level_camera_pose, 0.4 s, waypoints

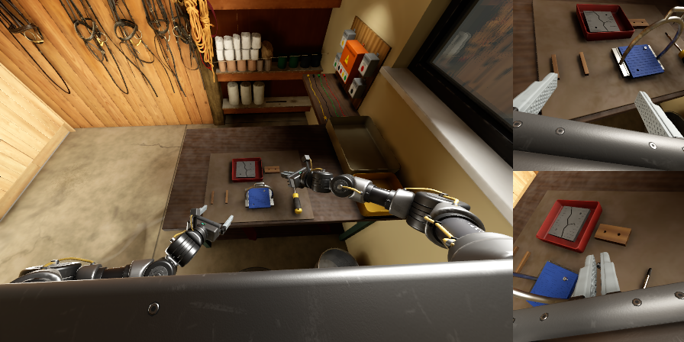R 133 708 468, -55 61 57, 80 17 58, 8. L -160 699 271, 30 57 77, 93 0 -36, 110. Base. Head -2 55. Camera 818, 0 82 57, 100 0 0
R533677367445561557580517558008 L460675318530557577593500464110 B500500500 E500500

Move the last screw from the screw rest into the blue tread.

R526675340453559566588527539000
